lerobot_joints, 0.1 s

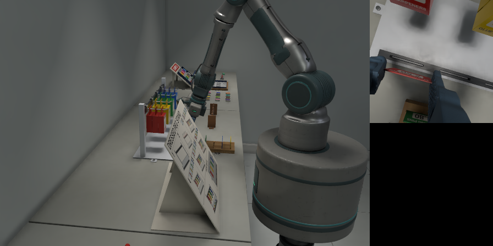R joints 31 37 122 -125 -13 -94, 483 -221 70, 28 4 -96, 16 -99 0, 69. Torso joints 220. Base. Camera 127 1090 611, 25 -90 -34, -96 -27 1
{"j1.pos": 31.1, "j2.pos": 37.0, "j3.pos": 122.5, "j4.pos": -124.5, "j5.pos": -12.9, "j6.pos": -93.9, "grip.pos": 77, "t1.pos": 220.0, "forward.pos": 0.0, "left.pos": 0.0, "turn_left.pos": 0.0}

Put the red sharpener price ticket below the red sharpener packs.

{"j1.pos": 29.5, "j2.pos": 37.2, "j3.pos": 122.6, "j4.pos": -122.1, "j5.pos": -12.1, "j6.pos": -94.8, "grip.pos": 72, "t1.pos": 220.0, "forward.pos": 0.1, "left.pos": 0.0, "turn_left.pos": 0.0}
